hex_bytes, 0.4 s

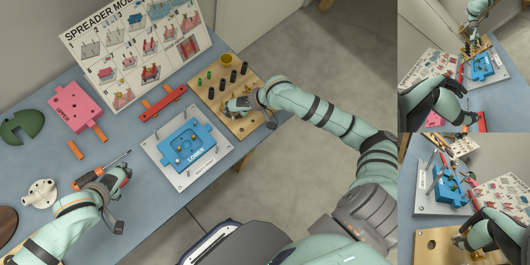R 105 929 393, -5 100 0, -98 -5 17, 5, tips 13 27 104, 13 52 105, 6 36 62. L -196 814 153, 0 100 0, -32 0 -95, 42, tips 13 -12 105, 18 -67 106, 3 -67 105. Base. Camera 959, 0 94 34, 100 0 0

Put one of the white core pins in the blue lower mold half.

7FC7FD836800800800FE980283580180A7B280280080080080080080080080080077B800800800800800800800800800800800800
